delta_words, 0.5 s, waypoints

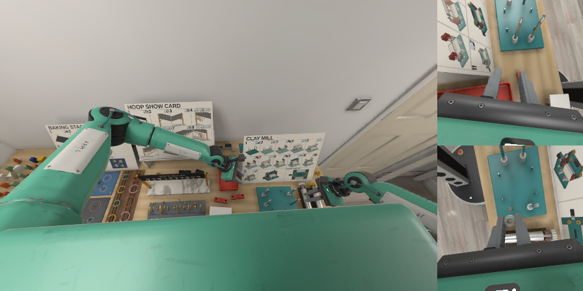R 410 681 192, -41 91 0, -3 -1 100, 17. L 110 684 284, 61 78 -15, -24 1 -97, 30. Base. Camera 836, 0 82 58, 100 0 0

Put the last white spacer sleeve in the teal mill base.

R left 20 down 12 tipnear 1 close 17 L right 0 B500500500
